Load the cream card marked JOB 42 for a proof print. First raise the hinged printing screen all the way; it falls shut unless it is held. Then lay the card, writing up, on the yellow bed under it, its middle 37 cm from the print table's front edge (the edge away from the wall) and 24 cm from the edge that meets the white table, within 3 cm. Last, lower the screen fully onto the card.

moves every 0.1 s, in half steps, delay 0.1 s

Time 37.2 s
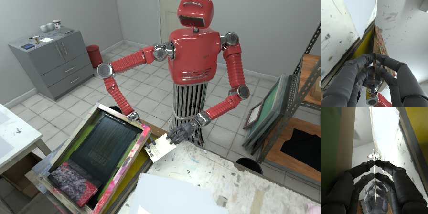C543 R478708396553511416515596522000t518494647i518508648m482508648r482493647e408647494 L504704400416520450490403479000t518508646i518497646m482495646r482506646e619687479

Rt500521488i500470481m500472483r500526484
Ri500470481r500524485 Lt500487494i500519490m500520490r500478489
Rr500523487 Lt500496498i500506497m500506497r500493497
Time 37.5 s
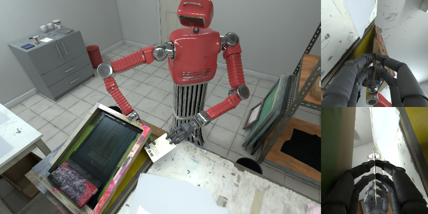C543 R478708396553511416516596522000t518496646i518507647m482507646r482496645e408647494 L504703400416520450490403479000t518508646i518497646m482495646r482506646e619687479

Lt500501500i500499500m500499500r500500499
Lr500500499
Li500499500r500500499
Lt500500499m500499500r500500499
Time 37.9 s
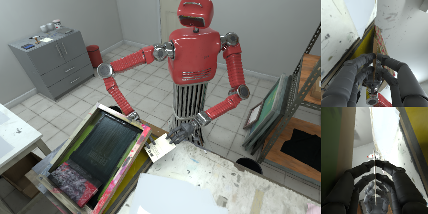C543 R478708396553511416516596522000t518496646i518507647m482507646r482496645e408647494 L504703400416519450490403479000t518510646i518495646m482493647r482508647e619687479

Lt500503500i500497500m500497500r500502500
Lt500508500i500490500m500490500r500509500
Lt500512500i500486500m500488500r500513500
